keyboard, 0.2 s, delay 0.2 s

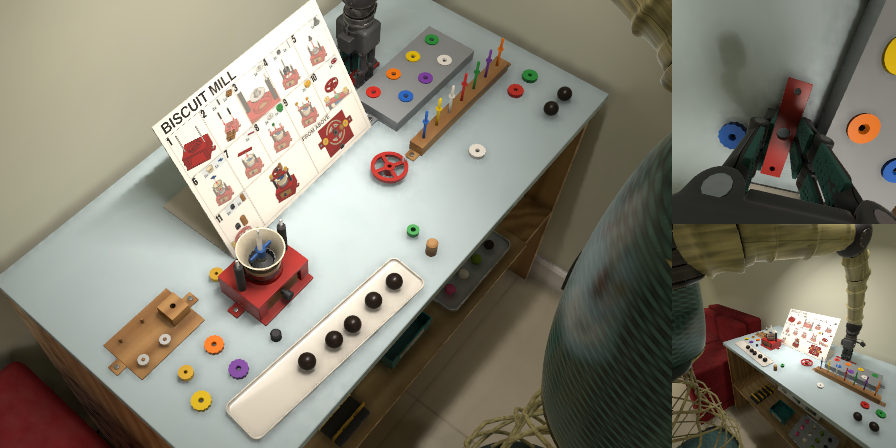R 46 1242 1252, 0 100 0, 77 0 -64, 27. Base. Camera 2062, 0 83 56, 100 0 0

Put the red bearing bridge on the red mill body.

> r15 x27
